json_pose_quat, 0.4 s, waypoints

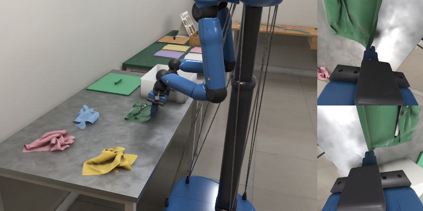R 324 -123 862, 22 0 -98, 98 -1 22, 2. L 326 120 862, 22 0 -98, -98 1 -22, 2. Base. Camera -140 1739 1612, 24 -89 -38, -96 -27 4
{"right": {"position": [0.324, -0.123, 0.862], "rotation": [0.079, 0.706, 0.699, 0.078], "gripper": 0.002}, "left": {"position": [0.326, 0.120, 0.862], "rotation": [0.077, -0.700, 0.706, -0.077], "gripper": 0.002}, "base": [0.000, 0.000, 0.000]}

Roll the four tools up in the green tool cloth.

{"right": {"position": [0.342, -0.123, 0.897], "rotation": [0.104, 0.703, 0.696, 0.104], "gripper": 0.000}, "left": {"position": [0.343, 0.120, 0.897], "rotation": [0.103, -0.699, 0.701, -0.102], "gripper": 0.000}}
